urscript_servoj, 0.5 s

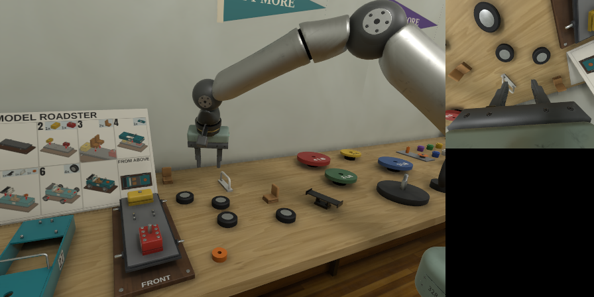R joints 38 43 17 77 -37 57 -96, 586 -360 972, 0 -35 -94, 100 -1 0, 48. Torso joints 517. Base. Camera 540 353 1250, 1 -95 -31, -100 -2 3
servoj([0.6590, 0.7504, 0.2980, 1.3524, -0.6400, 0.9925, -1.6785])
rq_move(143)
set_torso([0.517])
set_base([0.000, 0.000, 0.0000])

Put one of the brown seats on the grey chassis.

servoj([0.6579, 0.7497, 0.2970, 1.3537, -0.6412, 0.9921, -1.6769])
set_base([0.000, 0.000, -0.0952])
